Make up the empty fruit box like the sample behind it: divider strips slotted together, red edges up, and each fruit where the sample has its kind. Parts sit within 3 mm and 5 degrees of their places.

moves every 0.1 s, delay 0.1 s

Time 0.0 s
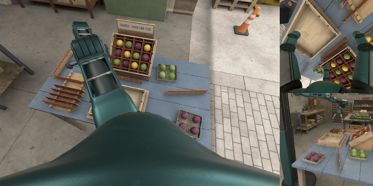C563 R435652361500600500500500600148t500416653i573542653m427542653e462573322

hold
R495504516507506504500t500506500i495497500m505497500
R494505523509509505500t500512500i490494500m510494500
R497502513505506503500t500511500i490494500m510494500
Rt500509500i491495500m509495500
Rt500506500i491495500m509495500
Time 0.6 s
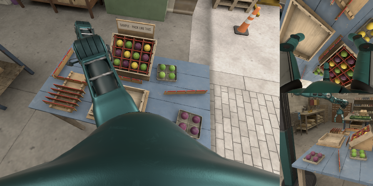C563 R433653367496600509509492599128t500427653i563536653m437536653e463574322

Rt500505500i491495500m509495500
Rt500505500i491495500m509495500
Rt500507500i491495500m509495500
Rt500508500i491495500m509495500
Rt500508500i490494500m510494500
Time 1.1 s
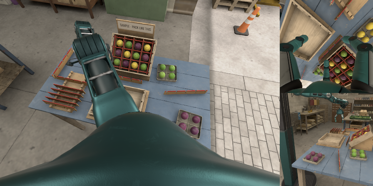C563 R433653367496600509509491599101t500437653i550529653m450529653e463573323

Rt500508500i490494500m510494500
Rt500508500i490494500m510494500
Rt500508500i490494500m510494500
Rt500508500i489494500m511494500
Rt500511500i489494500m511494500
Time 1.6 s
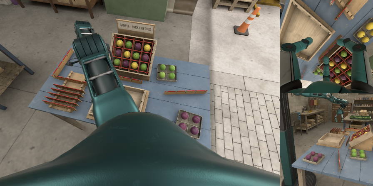C563 R433653367496599509509491599071t500450653i535520653m465520653e463573323

Rt500512500i489493500m511493500
Rt500513500i489493500m511493500
Rt500513499i494497499m506497499
Rt500513499i494497499m506497499
Rt500513500
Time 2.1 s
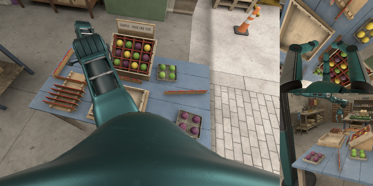C563 R433653367496600509509491599036t500468653i521512653m479512653e463573323

Rt500504498i492496497m508496497
Rt500501500i499500500m501500500
R504502505501502500500t500503501i500500501m500500501
R513509519506508500500t500510497i491495496m509495496
R521515530509513500500t500500501i501501501m499501501e515528503
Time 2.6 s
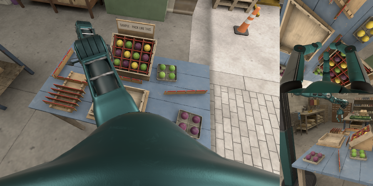C563 R434654369496599511512490599025t500478653i517510652m483510652e464574323

R522513527508512499500t500500501i502501501m498501501e517546496
R521510520506510499500t500498502
R518507517506510500500
R520508516507511500500
R531511519508516499500
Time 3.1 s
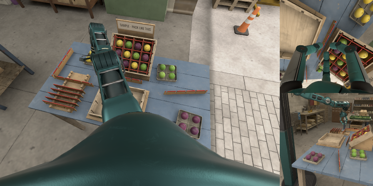C563 R446659382501597525533477591023t500480653i517510652m483510652e471588322

R544512523510521499500
R552512522511525500500
R557512517510527501500
R560511511510529501500
R561510506509530501500
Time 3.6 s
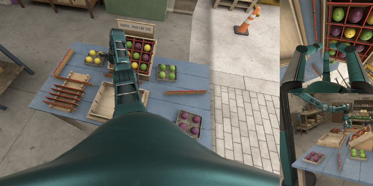C563 R473666392516591537568463563023t500480653i517510652m483510652e485606317

R562510501508531501500
R563510497508532502500
R564511493507533503500
R564511490506533504500
R562511487506534505500
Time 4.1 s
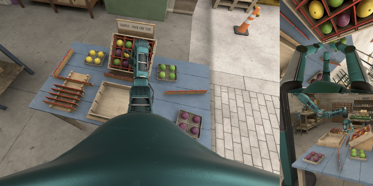C563 R509671390535587534592461507023t500480653i517510652m483510652e500621307

R560512485506534505500
R558513483505534506500
R556515482505534507500
R555516481505534507500
R553517479505534508500
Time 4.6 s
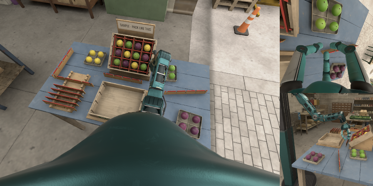C563 R541679381541590517579474445023t500480653i517510652m483510652e512628298

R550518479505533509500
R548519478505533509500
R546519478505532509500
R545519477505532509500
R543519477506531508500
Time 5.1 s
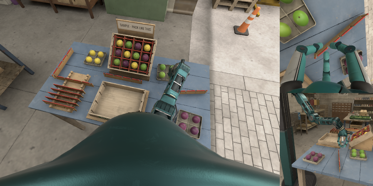C563 R568689368530595503533492406023t500480653i517510652m483510652e523629292

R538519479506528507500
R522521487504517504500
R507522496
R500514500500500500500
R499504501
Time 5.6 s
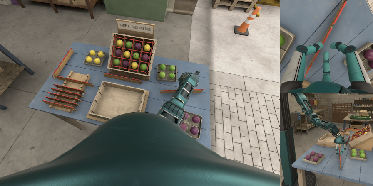C563 R580701360521598500501500400023t500480653i517510652m483510652e530628290

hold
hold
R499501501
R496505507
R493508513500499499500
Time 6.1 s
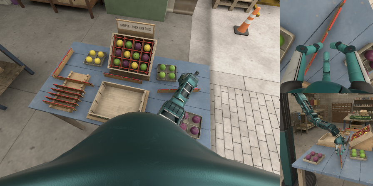C563 R580701361521598501501500400023t500480653i517510652m483510652e531627291

R495512510
R498514504
R500509500
hold
R500500500500500500500
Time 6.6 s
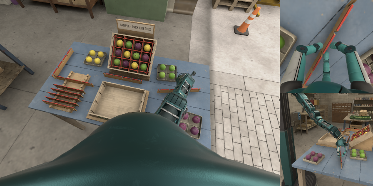C563 R578707364522597501502500400023t500480653i517510652m483510652e533621297

hold
hold
Rt500503500i498499500m502499500
Rt500506500i496498500m504498500
Ri496497500m504497500
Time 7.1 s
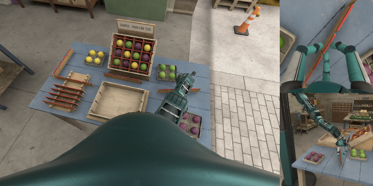C563 R578707364522597500502500400021t500482653i517510653m483510653e533620297

Rt500506500i495497500m504497500
Rt500506500i495497500m505497500
Rt500506500i495497500m505497500
Rt500501500i495497500m505497500
Rt500500499i494497499m500500499
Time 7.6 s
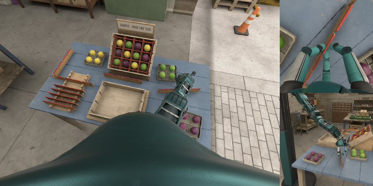C563 R578707364522597501502500400008t500489654i511507653m489507653e533620297

Ri493496499
Rt500507497i494496496m507496496
Rt500516492i485491489m518490490
Rt500524487i476486481m526485483
R500497500t500525485i475485479m525485481
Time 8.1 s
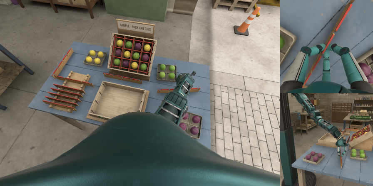C563 R578707364522598500502500400001t500488653i507504652m493504651e533620297

R500487500
R500474500i477486481m523486482
R500459500i477486481m523486482
R500449496500501500500
R501455479500504500500i477485481m523486482
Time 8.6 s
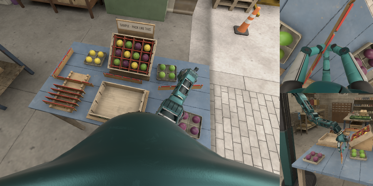C563 R578693364522597501502501400000t500489653i506503651m494503651e530626292

R504469461499507501500i477485481m523485481
R505485447499510501500i478485481m523485481
R506495441499511501500i478485482m522485482
R506500438499511501500i478484482m522485482
R506501438499511500500i478484482m522485482
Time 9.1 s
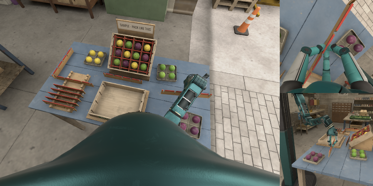C563 R580681339521598498486501401000t500489653i506503651m494503651e524638276

R505501439499511500500i478484482m522485482
R505501439499511501500i479484482m522484482
R506501439499512501500i479484482m522484481
R506501438499512500500i479484482m522484481
R506501439499511499500i479483482m522484481
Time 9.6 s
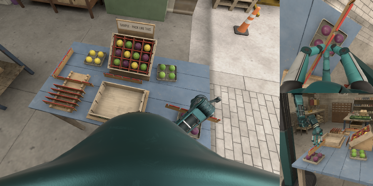C563 R582681305519598493465500406000t500489653i506503652m494503651e515645258

R506501439499511500500i479483482m522484481
R506501439499511500500i480483482m522483481
R506501439499511500500i480483482m522483481
R506501440499511499500i480483482m522483481
R506501445499510499500i480483482m522483481
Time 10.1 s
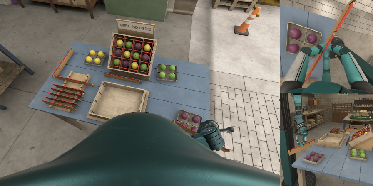C563 R585681271518598489447501415000t500489653i506503652m494503651e506648247

R504500456499508499500i480482483m521483482
R503500470499506500500i481482483m521483482
R502500485i481482483m521483482
Ri481482483m521483482
Rt500525484i481482483m521483481
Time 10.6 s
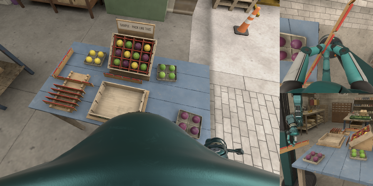C563 R586681254517598487438501422000t500489653i506503652m494503651e503648245

R500500500499500500500i481482483m521483481
Ri481482483m521483481
Rt500524485i475486479m524486480
B500500504
B500500510
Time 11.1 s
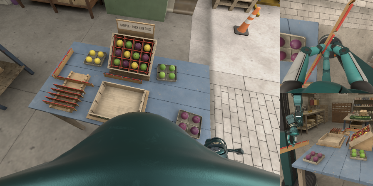C563 R586681254517598486438500422000t500489653i506503651m494503651e503648245

B501500517
B501500524
R500500501 B501500532
B501500538
B501500544
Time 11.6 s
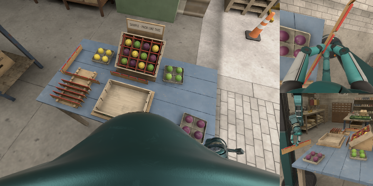C563 R586681254517598486438500422000t500489653i506503651m494503651e503648245

B501500550
B502500555
B502500560
R499500501 B502500565
B502500569
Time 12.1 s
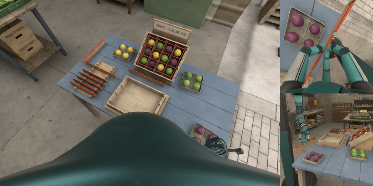C563 R586681254517598486438500422000t500489653i506503651m494503651e504648245

B502500573
R500500500 B502500576
B502500579
B503500581
B503500582
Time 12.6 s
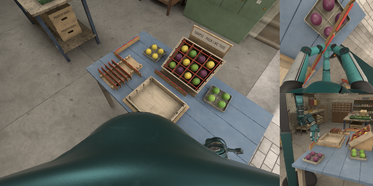C563 R586681254517598486438500422000t500489653i506503651m494503651e504648245

B502500583
B502500584
B503500584
B503500582
B502500580
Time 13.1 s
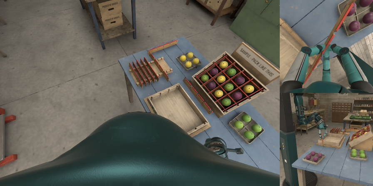C563 R586681254517598486438500422000t500489653i506503651m494503651e504648245

B502500579
B502500576
B502500572
B502500568
B502500565
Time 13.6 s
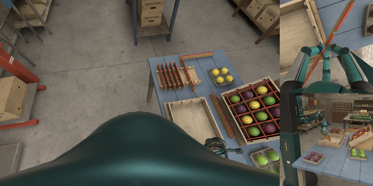C563 R586681254517598486438500422000t500489653i506503651m494503651e504648245

B502500560
B502500554
B502500548
B501500542
B501500535
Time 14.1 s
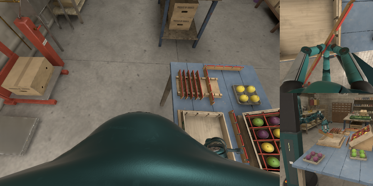C563 R586681254517598486438500422000t500489653i506503651m494503651e503648245

R500500499 B501500529
B501500523
B501500516
R500500499 B500500508
B501500500
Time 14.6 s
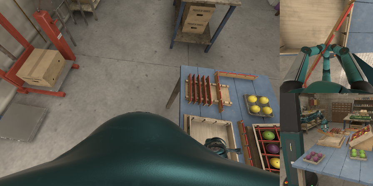C563 R586681254517598486438500422000t500489653i506503651m494503651e503648245

B506500492
B514500482
B522499472
B530499462
R501500503 B537499455
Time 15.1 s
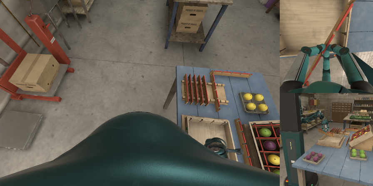C562 R586681254517598487438500422000t500489653i506503651m494503651e503648245

B543498448
B548497439
B553497434
B556496430
B560496425
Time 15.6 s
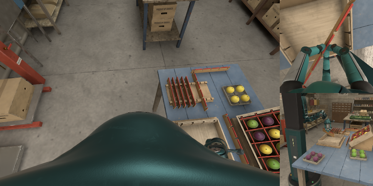C562 R586681254517598486438500422000t500489653i506503651m494503651e503648243

B562496423
B563495422
R501501500 B563495420
B562495423
B560495426
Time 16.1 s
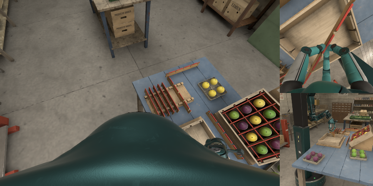C563 R586681254517597486438500422000t500489653i506503651m494503651e503648242

B558496429
B554496435
B549497439
B544497446
B538498453
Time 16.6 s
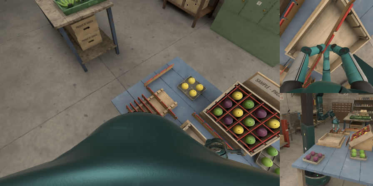C563 R586681253517597486438500422000t500489653i506503651m494503651e503648242

B531498462
R500499499 B523498471
B516499481
B509499491
hold
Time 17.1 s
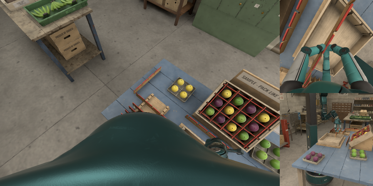C563 R586681253517598486438500422000t500489653i506503651m494503651e503648244

R500500499
hold
hold
hold
hold
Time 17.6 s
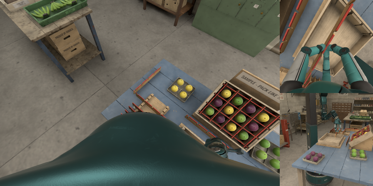C563 R586681254517598486438500422000t500489653i506503651m494503651e503648246

hold
hold
R499508489500503500500
R498516480500507500500
R497517479500508500500
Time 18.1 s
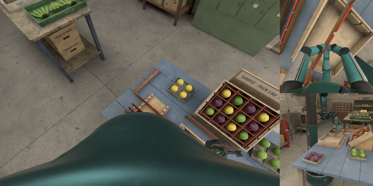C563 R586684251517598486435500424000t500489653i506503651m494503651e502648245

R497514482500506500500
R499508490500503500500
R500502497
hold
hold
R500502500502500500500
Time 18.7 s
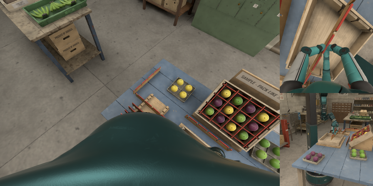C563 R585689245515598485430500429000t500489653i506503651m494503651e500648245

R501504500503500500500
R502505499503500500500
R502505499503500500500
R501506499
R501508499
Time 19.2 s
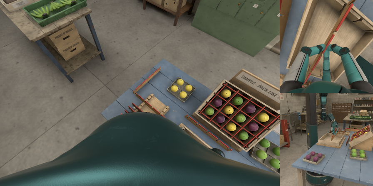C563 R586691245515598489430503429000t500489653i506503651m494503651e500648245

R500510500500500499500
R500511501499500499500
R499514501499500499500
R499517501499500498500
R499518500
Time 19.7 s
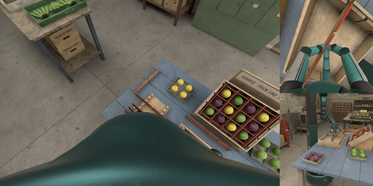C563 R586697245516598489430503429000t500489653i506503651m494503651e499648245

R499518500
R500515500
R500511500
hold
R500501500
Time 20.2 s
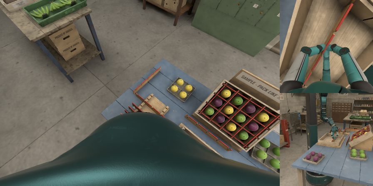C563 R586705245518598488430504429000t500489653i506503651m494503651e497648245

hold
hold
Rt500513494i487492491m513492492
Rt500499500i499500500m501500500
Ri501500500m499500500
Rt500499500i501501500m499501500
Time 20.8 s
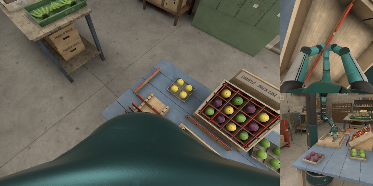C563 R586705245518598488430504429002t500487653i507504652m493504652e497648245

Rt500499499i501501499m498501499
Rt500498499i502501499m498501499
Rt500495499i507504500m494504500
Ri508505500m492504501
Rt500499500i506503501m494503502
Ri502501501
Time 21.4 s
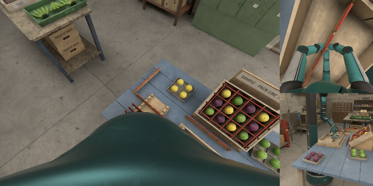C563 R586706245518598488430504429014t500482652i513507651m488507651e497648245

R500493500499497501500m500500501
R500480500499493502500
R501472501498486504500
R502473504496476506500
R505481509494469506500
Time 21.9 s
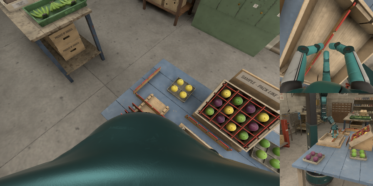C563 R586698245516598488439501421017t500483653i515508652m485508653e500648245

R508490515494467506500
R510497519494466505500
R512501522494466504500
R512503524493467503500
R512503523493467501500
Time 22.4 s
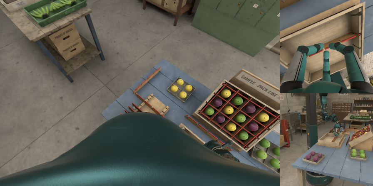C563 R590693253515598486496486401017t500483653i515508652m486508652e516646245

R511501522493466500500
R511500522493466499500
R512500522493467498500
R511500522493467497500
R511500522494466496500
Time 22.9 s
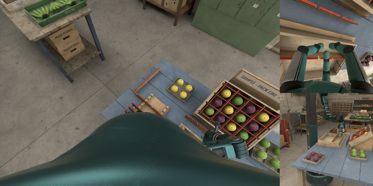C563 R597694265526595485555472421017t500483653i515508652m486508652e527643250

R512501522494466496500
R511501521495467495500
R510500521496466494500
R508499519497466494500
R507498516497466494500
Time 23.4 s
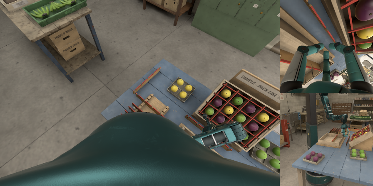C563 R604694277541591496588460473017t500483653i515508652m486508652e533640256

R505499514498466495500
R502500512498467496500
R499501511498469499500
R496504511497471502500
R496507510496474503500
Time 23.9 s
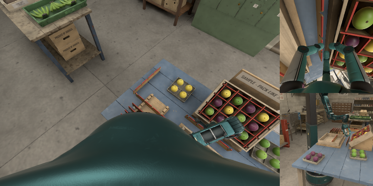C563 R606694286543588520583453531017t500483653i515508652m486508652e534639258

R495509509495478504500
R495510508494483505500
R498510507494488506500
R499508505495493504500
R500504502498497502500
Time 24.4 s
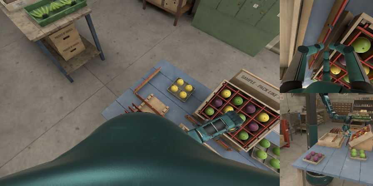C563 R603699290526593525568464564017t500483653i515508652m486508652e540635262

hold
hold
hold
R499506501
R499513502500499500500
